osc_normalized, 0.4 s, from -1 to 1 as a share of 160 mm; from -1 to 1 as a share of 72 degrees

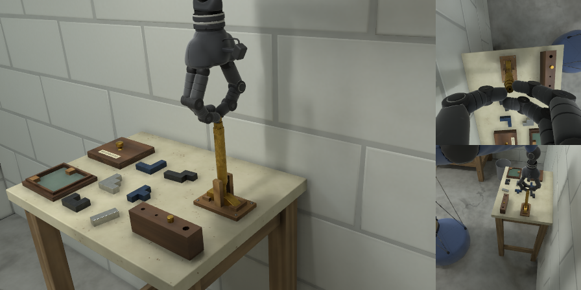R 863 -44 209, 1 0 -100, -97 24 -1, 0, tips 0 -14 159, 15 16 162, -15 0 155. Camera 188 -531 509, 74 54 -40, 56 -82 -7

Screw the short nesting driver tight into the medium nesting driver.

[0.026, -0.021, 0.000, 0.000, 0.003, -0.595, 1.00, 0.000, 0.000, 0.000, 0.000, 0.000, 0.000, 0.000, 0.000, 0.000]
